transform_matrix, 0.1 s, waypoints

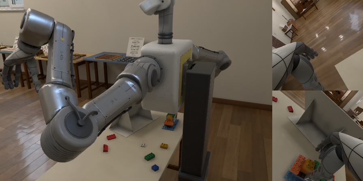R 183 -613 146, 1 0 -100, 100 0 1, 52, tips 12 12 136, 23 93 138, 6 66 126, -11 44 71. L 402 449 667, 0 0 -100, -100 0 0, 104, tips 9 10 133, 25 -112 135, 6 -113 135, -11 -113 131. Base. Camera -241 974 917, 38 -86 -34, -92 -40 -2
right matrix: 0.001 1.000 0.009 0.183 1.000 -0.001 0.004 -0.613 0.004 0.009 -1.000 0.146; gripper: 0.052; thumb: 0.012 0.012 0.136; index: 0.023 0.093 0.138; middle: 0.006 0.066 0.126; ring: -0.011 0.044 0.071
left matrix: 0.000 -1.000 0.002 0.402 -1.000 0.000 -0.002 0.449 0.002 -0.002 -1.000 0.667; gripper: 0.104; thumb: 0.009 0.010 0.133; index: 0.025 -0.112 0.135; middle: 0.006 -0.113 0.135; ring: -0.011 -0.113 0.131
base: 0.000 0.000 0.000

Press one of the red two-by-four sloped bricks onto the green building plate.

right matrix: 0.001 1.000 0.009 0.183 1.000 -0.001 0.004 -0.612 0.004 0.009 -1.000 0.146; gripper: 0.065; thumb: 0.009 -0.007 0.134; index: 0.019 0.109 0.136; middle: 0.006 0.046 0.091; ring: -0.011 0.044 0.072
left matrix: 0.000 -1.000 0.002 0.402 -1.000 0.000 -0.005 0.449 0.005 -0.002 -1.000 0.667
